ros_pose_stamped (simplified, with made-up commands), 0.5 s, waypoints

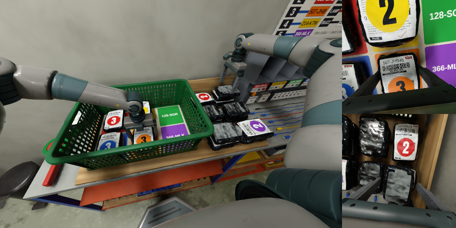R 647 -588 175, 0 0 -100, 99 -12 0, 128. L 511 5 41, 0 0 -100, -12 -99 0, 120. Base. Head -18 46. Camera 133 -28 595, 66 -22 -72, -31 -95 0
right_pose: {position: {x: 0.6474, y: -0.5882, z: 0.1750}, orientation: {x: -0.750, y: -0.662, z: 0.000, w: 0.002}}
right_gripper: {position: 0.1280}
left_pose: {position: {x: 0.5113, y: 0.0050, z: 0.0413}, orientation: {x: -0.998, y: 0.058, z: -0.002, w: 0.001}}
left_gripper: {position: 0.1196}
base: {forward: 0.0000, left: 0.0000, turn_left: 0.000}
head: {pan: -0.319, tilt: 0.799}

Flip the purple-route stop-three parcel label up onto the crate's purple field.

right_pose: {position: {x: 0.6467, y: -0.5885, z: 0.1254}, orientation: {x: -0.750, y: -0.662, z: 0.000, w: 0.001}}
left_pose: {position: {x: 0.5114, y: 0.0049, z: 0.0430}, orientation: {x: -0.998, y: 0.058, z: -0.001, w: 0.001}}
left_gripper: {position: 0.1096}
base: {forward: 0.0000, left: -0.0001, turn_left: 0.000}
head: {pan: -0.316, tilt: 0.800}
